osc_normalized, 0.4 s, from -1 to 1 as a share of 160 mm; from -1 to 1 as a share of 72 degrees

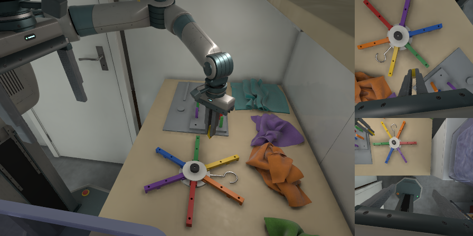R 413 -53 358, 0 0 -100, 0 -100 0, 128. L 682 281 92, -1 0 -100, -90 43 1, 11. Base. Camera 753 -278 592, -27 74 -62, 95 32 -3

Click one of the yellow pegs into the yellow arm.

[-0.002, -0.005, 0.001, 0.000, 0.000, 0.000, -1.00, 0.226, -0.298, -0.004, 0.001, 0.004, -0.212, 1.00, 0.000, 0.000, 0.000]
